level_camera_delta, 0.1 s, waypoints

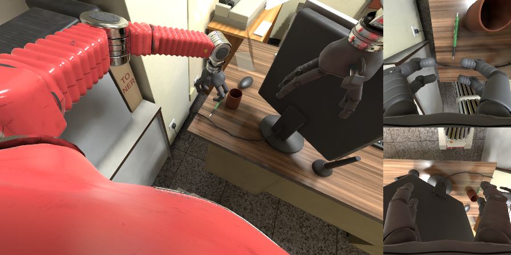R 301 324 276, 0 100 0, -91 0 42, 126, tips 18 -74 147, 18 74 147, -18 74 147, -18 -74 147. L 85 576 508, 0 100 -1, 85 0 -53, 43, tips 18 30 131, 18 -29 131, -18 -29 131, -18 29 130. Camera 690, 0 86 51, 100 0 0

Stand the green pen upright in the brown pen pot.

R500500500 L512529494501496500501t500500499i500499500m500499500r500501500
